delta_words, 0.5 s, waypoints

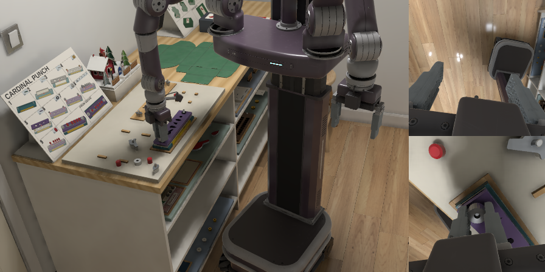R -229 976 1447, 0 100 1, -65 0 76, 24. L 334 708 1037, 0 100 0, -80 0 60, 94. Base. Camera 1048, -4 56 83, 100 7 0

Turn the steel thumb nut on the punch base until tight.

R left 1 down 1 near 1 cw 63 close 23 L right 0 tipaway 0 B500500500
